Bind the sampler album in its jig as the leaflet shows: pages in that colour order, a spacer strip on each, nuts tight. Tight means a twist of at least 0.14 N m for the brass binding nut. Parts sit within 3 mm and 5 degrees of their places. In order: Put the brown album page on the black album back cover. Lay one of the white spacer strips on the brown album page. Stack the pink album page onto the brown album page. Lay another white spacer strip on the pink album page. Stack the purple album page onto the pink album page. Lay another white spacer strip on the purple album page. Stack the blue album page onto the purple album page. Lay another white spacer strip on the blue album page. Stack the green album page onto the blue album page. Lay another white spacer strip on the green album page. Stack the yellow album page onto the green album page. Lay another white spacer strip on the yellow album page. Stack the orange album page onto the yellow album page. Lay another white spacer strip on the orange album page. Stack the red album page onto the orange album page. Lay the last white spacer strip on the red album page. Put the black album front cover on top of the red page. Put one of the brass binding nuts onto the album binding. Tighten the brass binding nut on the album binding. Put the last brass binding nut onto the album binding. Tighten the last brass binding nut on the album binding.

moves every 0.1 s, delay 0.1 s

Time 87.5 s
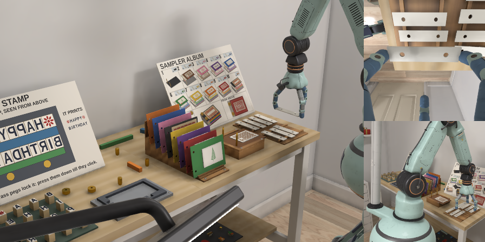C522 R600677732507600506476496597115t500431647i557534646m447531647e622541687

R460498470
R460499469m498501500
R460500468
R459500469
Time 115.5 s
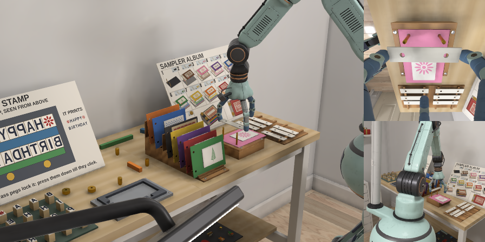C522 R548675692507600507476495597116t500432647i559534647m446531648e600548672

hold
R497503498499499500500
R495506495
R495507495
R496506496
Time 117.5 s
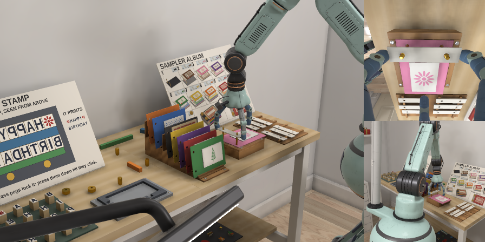C522 R545684690507600506475496597116t500432647i559534647m446531648e594553673

R500517500t500501500i499499500
R500506500t500499500i501500500m499501500
R500500500500500500500t500496500i503501500m497502500
Rt500495500i505502500m495503500
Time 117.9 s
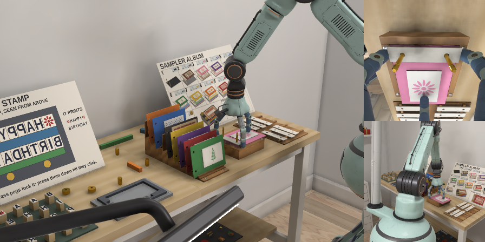C522 R545688690507600506475496597119t500430647i560535647m445532648e591556673

Rt500495500i505503500m493504500
Rt500498500i502501500m494503499
Rm496502499
Rm497501499
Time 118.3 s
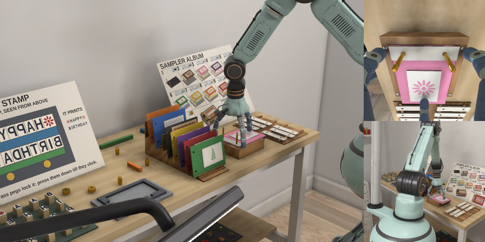C522 R545688690507600506475496597131t500426646i564537647m437536647e591556673

Ri499500500m498501499
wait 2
R501484501
R502468502
R501462500497499503500
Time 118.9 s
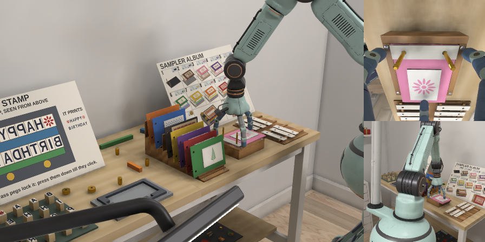C522 R545684690507600506475496597131t500426646i563537647m436536646e595552672

R497464498494497507500
R494473497492496510500
R492486495490495512500t500507500i495497500m506497500
R490494494489495513500t500513500i490494500m511494500
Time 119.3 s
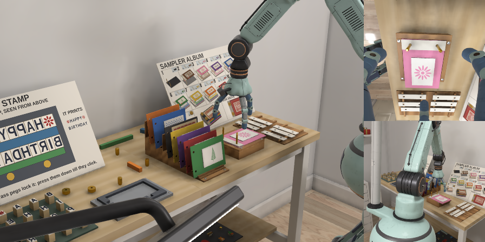C522 R543670689493600494470503595128t500428647i562536647m438536646e605544672

R489496494489495513500i490494500m511494500
R490498494489495513500t500507500i490494500m511494500
R490500495490495514500t500504500i490494500m511494500
R490500494490495514500t500504500i490494500m511494500
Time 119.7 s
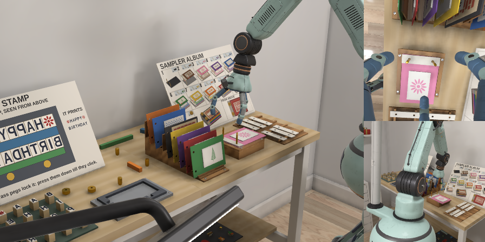C522 R538669686476595479463511592102t500439647i551529647m450529646e607544675

R490500494489495513500t500506500i490494500m511494500
R490500494489495513500t500508500i490494500m510494500
R490500494489495514500t500509500i490494500m510494500
R490500494490495514500t500509500i489494500m510494500
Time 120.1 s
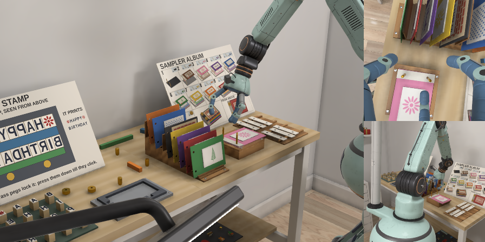C522 R534668683461584463453517587078t500447647i539522647m463522647e605547681

R489500494490495514500t500511500i489494500m510494500
R489500494489495514500t500512500i489494500m510494500
R490500494489495514500t500512500i489494500m510494500
R490500494490495514500t500512500i489494500m510494500
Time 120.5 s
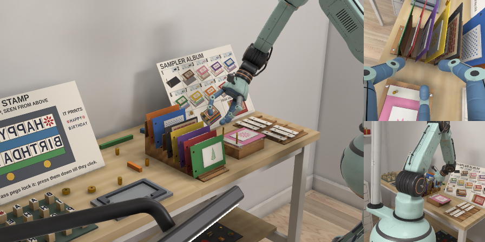C522 R528668679447565445442519579047t500463647i525514647m476514647e601553687

R490500494490495513500t500512500i490494500m509495500
R490501494490496512500t500512500i495497500m505497500
R492501495492497510500t500512500i497498500m503498500
R495500497494497507500t500506497i490494495m510494495
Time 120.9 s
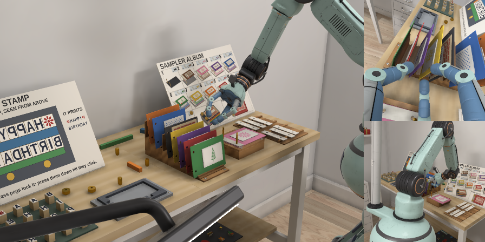C522 R524667676441546434434518573024t500478647i516509647m484509647e595562693

R497500498497498504500t500504500i499499500m501499500
R499501499499500502500t500507498i491495496m509495496
R500500499499500501500t500515494i484491490m516491490
Rt500500501i504502502m496502502
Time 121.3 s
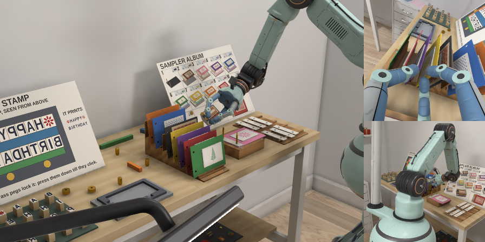C522 R523667676440542432432518571008t500485645i509505644m491505644e594564694

Ri509505504
R499502499
R496508494
R492515489
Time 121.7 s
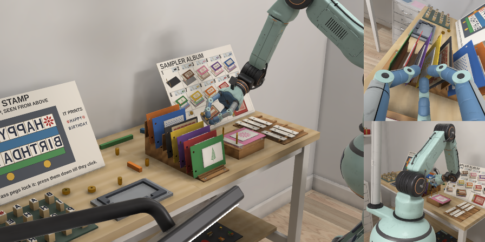C522 R522669674440542432432518571018t500483647i515508646m485508647e593565694

R491515488
R493512490
R496506495
R499502498
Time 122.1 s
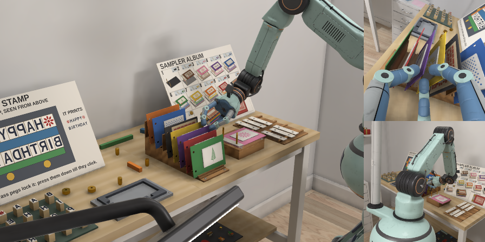C522 R519674670440542432432518571019t500483647i515508646m485508647e589569693

hold
Rt500505500i496498500m505498500
hold
Rt500505500i496498500m505497500
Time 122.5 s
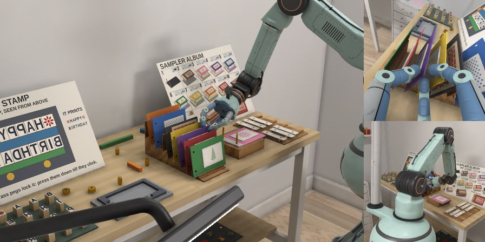C522 R519674670440542432432518571011t500487647i512507647m488507647e589569693

Rt500505500i496498500m505497500
Rt500501500i496498500m505497500
Ri496498500m505497499
Rt500499499i495498500m505497499
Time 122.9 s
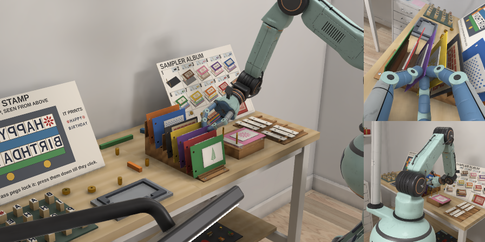C522 R519674670440542432432518571004t500488647i508505647m493504647e589569693

Ri495498500m502499499
Rt500506497i494497496m507496496
Rt500518491i481489485m520489485
Rt500526484i471484473m531483472
Rt500528481i468482469m533481467
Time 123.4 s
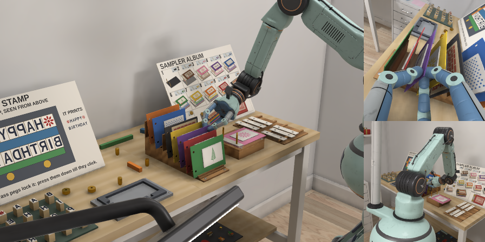C522 R519674670440542432432518571000t500491646i505502645m495502646e589569693

Ri469483470m533482468
hold
R500500501m532482469
Rt500526482
hold
R500498502
R503490506
R507479511
R512467518
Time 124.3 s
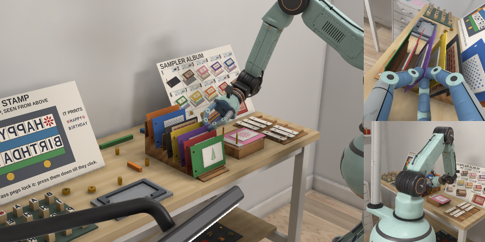C522 R520669672440542432432518571000t500491645i505503645m495502646e592565693

R517460525
R524465530
R531475534
R535487537
